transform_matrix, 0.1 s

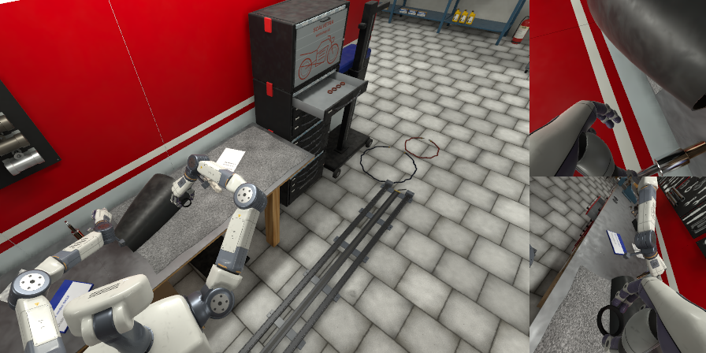R 578 -313 284, 14 -1 -99, 4 100 0, 42, tips 15 18 125, 24 77 125, 6 74 125, -10 41 65, -21 39 58. L 799 86 192, 62 66 -43, -73 69 0, 75, tips 15 -2 124, 24 -92 125, 6 -91 125, -10 -40 67, -21 -39 60. Base. Camera -309 -192 1250, 59 -37 -71, -56 -82 -4
right matrix: -0.989 0.035 0.144 0.578 0.035 0.999 -0.008 -0.313 -0.144 -0.002 -0.990 0.284; gripper: 0.042; thumb: 0.015 0.018 0.125; index: 0.024 0.077 0.125; middle: 0.006 0.074 0.125; ring: -0.010 0.041 0.065; little: -0.021 0.039 0.058
left matrix: -0.292 -0.726 0.622 0.799 -0.309 0.687 0.657 0.086 -0.905 0.000 -0.425 0.192; gripper: 0.075; thumb: 0.015 -0.002 0.124; index: 0.024 -0.092 0.125; middle: 0.006 -0.091 0.125; ring: -0.010 -0.040 0.067; little: -0.021 -0.039 0.060
base: 0.000 0.000 0.000

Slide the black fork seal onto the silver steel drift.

right matrix: -0.989 0.036 0.144 0.578 0.035 0.999 -0.008 -0.313 -0.144 -0.003 -0.990 0.283; gripper: 0.041; thumb: 0.015 0.020 0.124; index: 0.024 0.076 0.125; middle: 0.006 0.073 0.125
left matrix: -0.292 -0.726 0.622 0.799 -0.309 0.687 0.657 0.086 -0.905 0.000 -0.425 0.191; gripper: 0.074; middle: 0.006 -0.092 0.125
